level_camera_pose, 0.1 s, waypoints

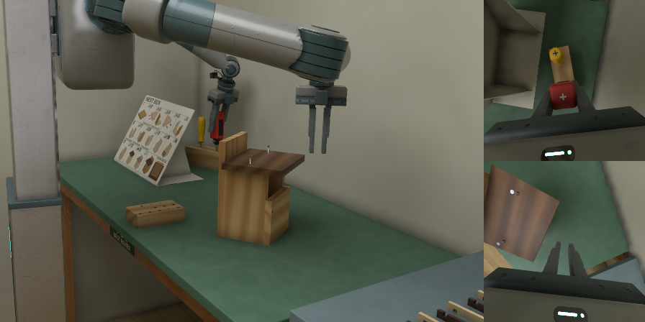R 210 336 1489, 0 100 0, 100 0 -8, 20. L -91 442 2255, -20 97 16, 65 1 76, 42. Base. Camera 599, 1 25 97, 100 -3 0
R553584622500600500600500492020 L477611814480597516565501576042 B500500500

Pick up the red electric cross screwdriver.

R553584622500600500600500493020 L477592814480597516565500576032
